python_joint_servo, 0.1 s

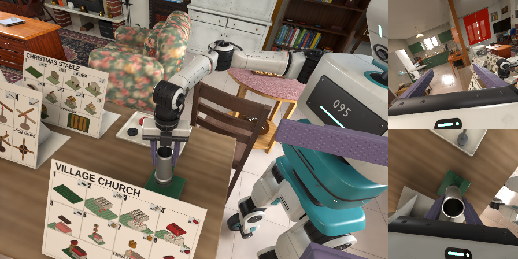R joints 87 23 -89 74 -93 89 149, 547 -119 184, 0 0 -100, -99 13 0, 54. L joints 49 61 1 130 -108 65 13, 495 238 608, 88 -47 -7, -47 -86 -19, 128. Torso joints 403. Base. Camera 610 307 727, -24 -70 -67, -97 21 13
right.servo_j([1.517, 0.393, -1.560, 1.293, -1.619, 1.548, 2.605])
right.gripper.move(0.054)
left.servo_j([0.862, 1.062, 0.019, 2.270, -1.883, 1.132, 0.233])
left.gripper.move(0.128)
torso.move(0.403)
base.move(0.000, 0.000, 0.000)

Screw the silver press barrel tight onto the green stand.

right.servo_j([1.513, 0.408, -1.552, 1.319, -1.626, 1.546, 2.869])
right.gripper.move(0.044)
left.servo_j([0.862, 1.064, 0.022, 2.274, -1.882, 1.133, 0.235])
